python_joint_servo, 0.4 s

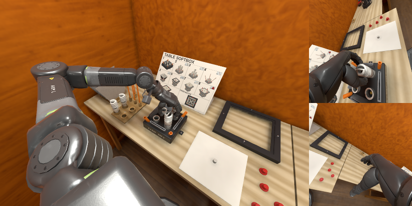R joints 101 59 -52 119 -96 109 -125, 391 -256 1212, 0 0 -100, 100 0 0, 96, tips 15 -12 123, 21 106 124, 4 106 125, -13 107 122, -28 104 102. L joints 107 86 -113 123 96 -47 -15, 370 300 951, 0 0 -100, -68 74 0, 49, tips 15 -15 124, 23 -79 125, 7 -79 125, -10 -40 66, -21 -39 60. Torso joints 301. Base. Head 46 42. Camera 65 61 1396, 49 53 -69, 72 -69 -2
right.servo_j([1.762, 1.024, -0.900, 2.078, -1.672, 1.900, -2.185])
right.gripper.move(0.096)
right.move_thumb(0.015, -0.012, 0.123)
right.move_index(0.021, 0.106, 0.124)
right.move_middle(0.004, 0.106, 0.125)
right.move_ring(-0.013, 0.107, 0.122)
right.move_little(-0.028, 0.104, 0.102)
left.servo_j([1.875, 1.509, -1.969, 2.150, 1.667, -0.828, -0.256])
left.gripper.move(0.049)
left.move_thumb(0.015, -0.015, 0.124)
left.move_index(0.023, -0.079, 0.125)
left.move_middle(0.007, -0.079, 0.125)
left.move_ring(-0.010, -0.040, 0.066)
left.move_little(-0.021, -0.039, 0.060)
torso.move(0.301)
base.move(0.000, 0.000, 0.000)
head.move(0.810, 0.740)

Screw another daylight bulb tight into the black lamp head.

left.servo_j([1.828, 1.503, -1.936, 2.366, 1.007, -0.991, 0.856])
left.gripper.move(0.050)
